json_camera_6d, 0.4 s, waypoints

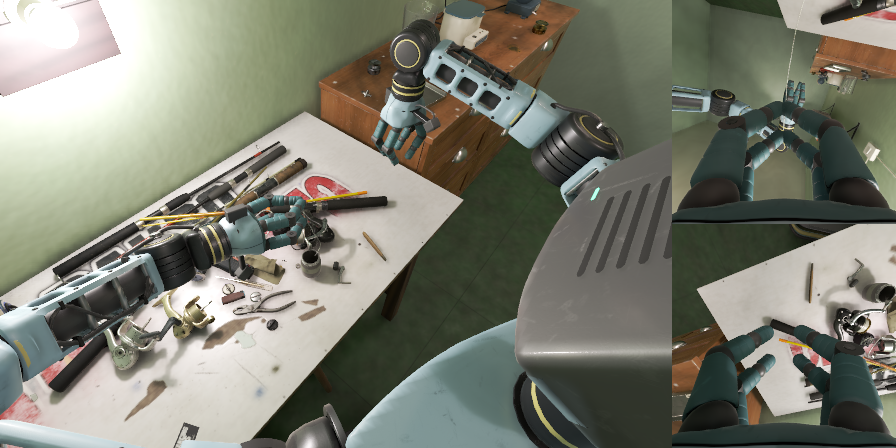R 130 -154 778, -1 65 76, -85 39 -35, 20, tips 19 -18 131, 19 18 131, -19 18 131, -19 -18 131. L -67 -21 629, 80 -34 50, -60 -47 64, 0, tips 19 3 130, 19 -7 131, -19 -6 130, -19 4 131. Camera 734, 3 -63 -78
{"right": {"position": [0.130, -0.154, 0.778], "rotation": [0.520, 0.651, -0.553, -0.854, 0.387, -0.347], "gripper": 0.020, "thumb": [0.019, -0.018, 0.131], "index": [0.019, 0.018, 0.131], "middle": [-0.019, 0.018, 0.131], "ring": [-0.019, -0.018, 0.131]}, "left": {"position": [-0.067, -0.021, 0.629], "rotation": [-0.013, 0.814, 0.581, -0.603, -0.470, 0.645], "gripper": 0.000, "thumb": [0.019, 0.003, 0.130], "index": [0.019, -0.007, 0.131], "middle": [-0.019, -0.006, 0.130], "ring": [-0.019, 0.004, 0.131]}}

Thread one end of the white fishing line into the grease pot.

{"right": {"position": [0.130, -0.154, 0.778], "rotation": [0.520, 0.651, -0.553, -0.854, 0.387, -0.347], "gripper": 0.020, "thumb": [0.019, -0.017, 0.131], "index": [0.019, 0.019, 0.131], "middle": [-0.019, 0.018, 0.131], "ring": [-0.019, -0.018, 0.131]}, "left": {"position": [-0.090, -0.041, 0.655], "rotation": [0.220, 0.887, 0.405, -0.698, -0.146, 0.701], "gripper": 0.000, "thumb": [0.019, -0.019, 0.116], "index": [0.019, 0.025, 0.108], "middle": [-0.019, 0.025, 0.108], "ring": [-0.019, -0.027, 0.107]}}
